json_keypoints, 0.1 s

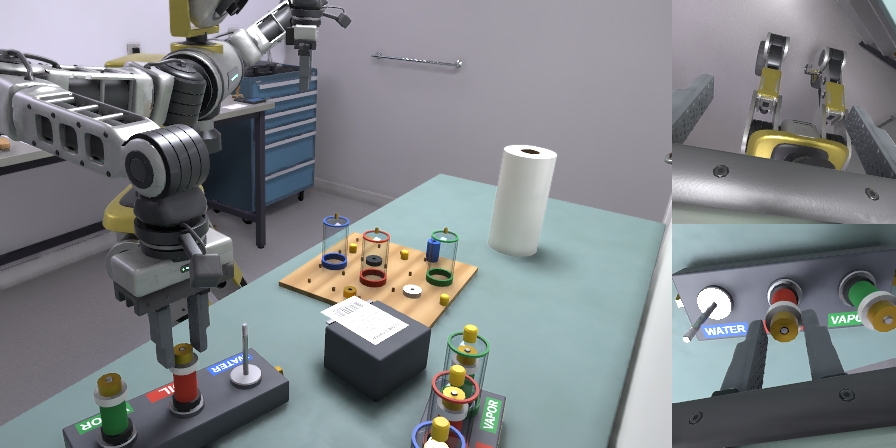R 162 -657 115, 0 0 -100, -68 -74 0, 30. L 255 115 287, 0 0 -100, 0 -100 0, 110. Base. Camera 311 -1145 476, 2 92 -39, 100 0 5
{"right": {"points": [162.3, -657.7, 235.3, 179.5, -639.0, 115.4, 145.5, -676.0, 115.3]}, "left": {"points": [254.6, 115.3, 407.1, 254.5, 50.1, 287.2, 254.5, 180.1, 287.0]}, "base": [0.0, 0.0, 0.000]}

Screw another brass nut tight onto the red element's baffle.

{"right": {"points": [162.4, -657.7, 235.3, 178.9, -638.5, 115.3, 146.2, -676.5, 115.2]}, "left": {"points": [254.6, 115.2, 407.2, 254.5, 50.1, 287.2, 254.5, 180.1, 287.1]}}
